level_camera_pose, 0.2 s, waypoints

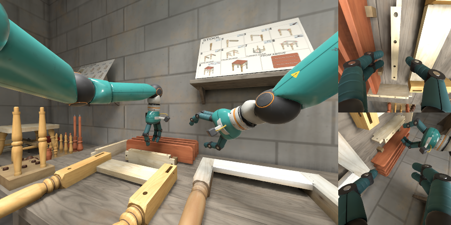R 114 82 443, -42 38 82, -46 -87 17, 73, tips 0 -46 145, 12 44 147, -12 45 147. L -83 148 600, -7 99 10, -44 6 -90, 46, tips 0 32 146, 12 -31 146, -12 -31 147. Base. Head 34 1. Camera 958, 0 2 100, 100 0 0
R529520361458538582454413517073t500500500i500500500m500500500 L479537400493599510456506410046t500500500i500500500m500500500 B500500500 E500500

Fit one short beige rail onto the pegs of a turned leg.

R529520361458538582454413517074 L479538400493599510457506410046t500500499i500499500 E499500
